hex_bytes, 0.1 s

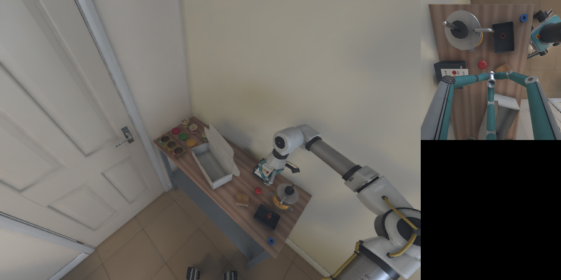R 278 731 408, -1 100 0, -96 0 -27, 14, tips 0 -12 199, 12 7 199, -13 8 199. Base. Camera 974, 0 74 68, 100 0 0

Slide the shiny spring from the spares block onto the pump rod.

861710790800800800FFF800800800800800800800800800800800800
